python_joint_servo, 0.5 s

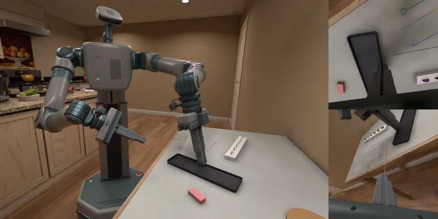R joints 39 8 -37 84 -104 69 7, 632 140 36, 1 88 -48, 53 -41 -74, 0. L joints 80 31 -88 63 -112 78 -108, 809 318 20, 22 17 -96, -59 81 0, 3. Torso joints 729. Camera 1265 58 304, -94 26 -22, 26 97 2
right.servo_j([0.687, 0.134, -0.653, 1.462, -1.809, 1.212, 0.121])
right.gripper.move(0.000)
left.servo_j([1.389, 0.533, -1.530, 1.105, -1.958, 1.361, -1.894])
left.gripper.move(0.003)
torso.move(0.729)

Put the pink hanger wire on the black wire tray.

left.servo_j([1.388, 0.537, -1.530, 1.110, -1.963, 1.356, -1.884])
left.gripper.move(0.019)
